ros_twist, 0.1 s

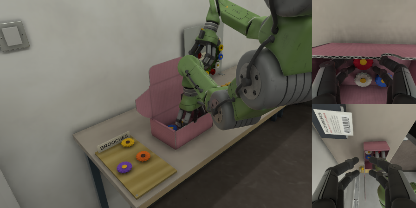R 601 -188 217, 0 48 -87, -100 1 0, 23, tips 18 -19 146, 18 20 146, -18 20 146, -18 -20 146. L 509 -34 11, 0 0 -100, 0 100 0, 47, tips 19 32 147, 18 -31 146, -18 -31 147, -18 31 147. Base. Camera -17 548 516, 71 -55 -45, -64 -76 -8

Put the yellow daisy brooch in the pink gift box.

right_twist: {linear: {x: 0.000, y: 0.000, z: 0.000}, angular: {x: 0.00, y: 0.00, z: 0.00}}
right_gripper: {position: 0.023}
right_thumb: {thumb_x: 0.000, thumb_y: 0.000, thumb_z: 0.000}
right_index: {index_x: 0.000, index_y: 0.000, index_z: 0.000}
right_middle: {middle_x: 0.000, middle_y: 0.000, middle_z: 0.000}
right_ring: {ring_x: 0.000, ring_y: 0.000, ring_z: 0.000}
left_twist: {linear: {x: 0.006, y: 0.043, z: 0.111}, angular: {x: 0.00, y: 0.00, z: 0.00}}
left_gripper: {position: 0.047}
left_thumb: {thumb_x: 0.000, thumb_y: 0.000, thumb_z: 0.000}
left_index: {index_x: 0.000, index_y: 0.000, index_z: 0.000}
left_middle: {middle_x: 0.000, middle_y: -0.016, middle_z: 0.001}
left_ring: {ring_x: 0.000, ring_y: 0.014, ring_z: 0.001}
cmd_vel: {linear: {x: 0.000, y: 0.000}, angular: {z: 0.00}}
